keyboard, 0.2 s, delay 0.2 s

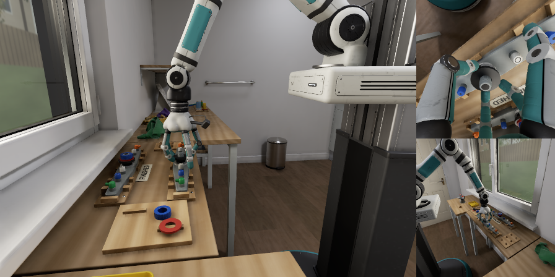R -92 245 708, 0 100 0, -99 0 -12, 49, tips 0 -32 146, 89 -29 145, 19 27 146, -20 27 147, -89 -29 145. Base. Camera 300, 0 25 97, 100 0 0

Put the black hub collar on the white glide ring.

> r9 s1 z10 thumb 0 -6 1 index 7 -3 -4 middle 4 5 0 ring -4 4 0 little -6 -2 -4
